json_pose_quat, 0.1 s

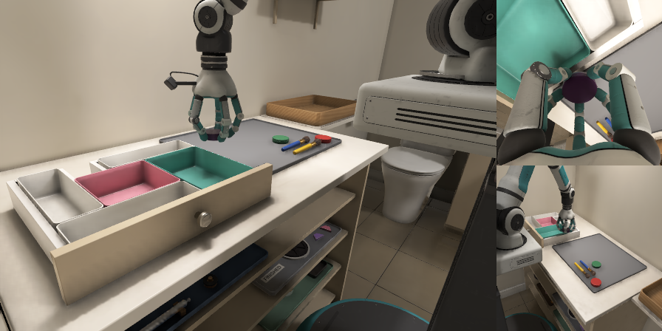R 492 230 904, 0 0 -100, 0 -100 0, 51, tips 0 -33 146, 32 -10 147, 20 27 146, -20 28 146, -32 -10 146. Base. Camera -16 703 1103, 59 -71 -38, -76 -65 4
{"arm": {"position": [0.492, 0.230, 0.904], "rotation": [0.002, 1.000, -0.002, 0.000], "gripper": 0.051, "thumb": [0.000, -0.033, 0.146], "index": [0.032, -0.010, 0.147], "middle": [0.020, 0.027, 0.146], "ring": [-0.020, 0.028, 0.146], "little": [-0.032, -0.010, 0.146]}, "base": [0.000, 0.000, 0.000]}

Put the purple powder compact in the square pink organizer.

{"arm": {"position": [0.488, 0.282, 0.905], "rotation": [-0.001, 1.000, -0.002, 0.000], "gripper": 0.037, "thumb": [0.000, -0.021, 0.142], "index": [0.016, -0.005, 0.140], "middle": [0.012, 0.014, 0.140], "ring": [-0.010, 0.016, 0.141], "little": [-0.019, -0.007, 0.141]}}
